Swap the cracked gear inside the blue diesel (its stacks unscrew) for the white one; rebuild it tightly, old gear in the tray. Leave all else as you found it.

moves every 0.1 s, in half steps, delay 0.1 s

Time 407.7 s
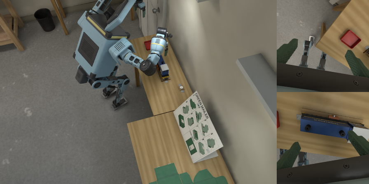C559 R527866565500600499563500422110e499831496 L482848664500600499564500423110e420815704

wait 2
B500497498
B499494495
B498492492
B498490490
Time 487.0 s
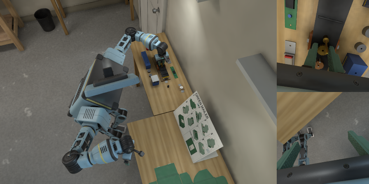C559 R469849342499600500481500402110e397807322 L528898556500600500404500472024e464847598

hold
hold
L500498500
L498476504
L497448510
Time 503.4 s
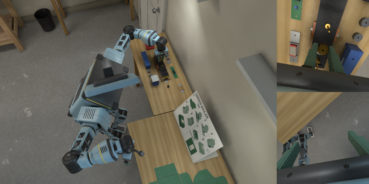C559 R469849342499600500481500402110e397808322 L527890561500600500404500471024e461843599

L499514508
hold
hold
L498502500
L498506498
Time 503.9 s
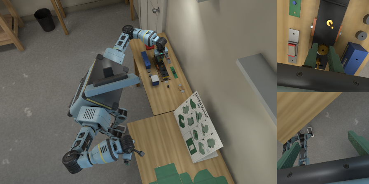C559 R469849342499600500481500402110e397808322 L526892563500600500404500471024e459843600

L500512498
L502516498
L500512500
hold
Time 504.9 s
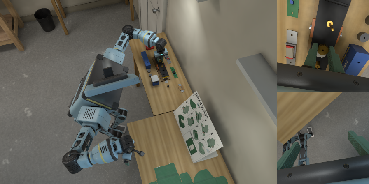C559 R469849342499600500481500402110e397808322 L526896563500600500404500471024e459843600

hold
hold
hold
L500506500500500500522
hold
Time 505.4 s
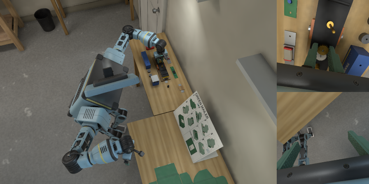C559 R469849342499600500481500402110e397808322 L526899563500600500404500471024e459843600

hold
hold
L500484500
L500458500500502500500
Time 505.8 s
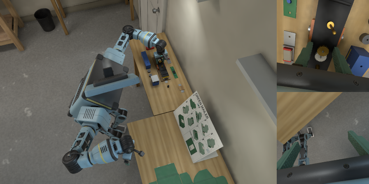C559 R469849342499600500481500402110e397808322 L526899563500600500404500471046e459843600

L506450506
L515462519
L528486536
L542512555
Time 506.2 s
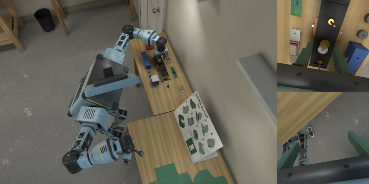C559 R469849342499600500481500402110e397808322 L528891565500600500404500472046e459843600

L553532569
L559542576e529512490
L553548571
L542552555
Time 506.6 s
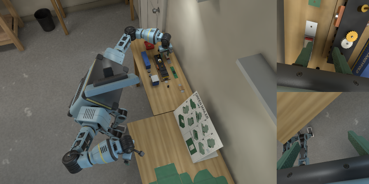C559 R469849342499600500481500402110e397807322 L538896578500600500404500472046e464845598

L524544534
L511522515
hold
hold
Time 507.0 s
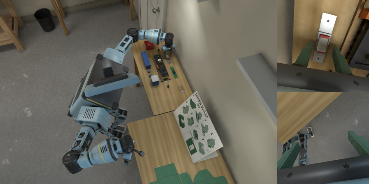C559 R469849342499600500481500402110e397807322 L544904586500600500404500472046e468848596

hold
L500520500
L500540498
L500542498
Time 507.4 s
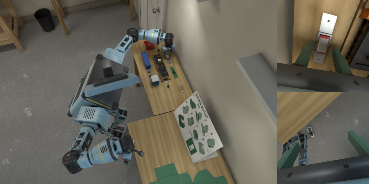C559 R469849342499600500481500402110e397807322 L544906586500600500404500472046e468848596

L500530500
L500514500
hold
L500500500
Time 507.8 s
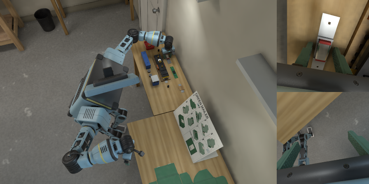C559 R469849342499600500481500402110e397807322 L544912586500600500404500472046e468850596

hold
L500500500500500500460
L500500500500500500460
L500500500500500500461
hold
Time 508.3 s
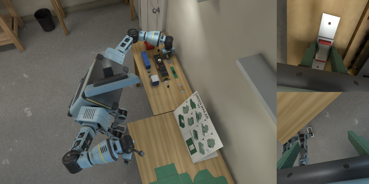C559 R469849342499600500481500402110e397807322 L544913586500600500404500472032e468850596

L500496500
L500478500
L500454500
L496428496
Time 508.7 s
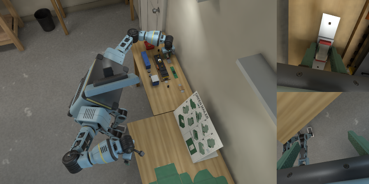C559 R469849342499600500481500402110e397807322 L544910586500600500404500472031e468849596

L491412489
L482410477
L472418464
L461434448
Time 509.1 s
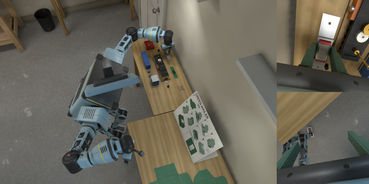C559 R469849342499600500481500402110e397807322 L541892583501600500404501472031e466846597

L452448439
L448464433
L450476433
L460494446
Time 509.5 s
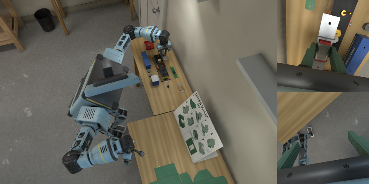C559 R469849342499600500481500402110e397807322 L531882570501600501404501472031e462843599

L474506466
L487510483
hold
L500500498
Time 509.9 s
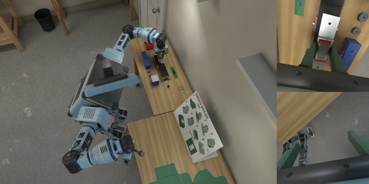C559 R469849342499600500481500402110e397807322 L526882563500600500404500472031e460842600

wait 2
L500500500
L500504500
L500510500
L500516502
L500512502
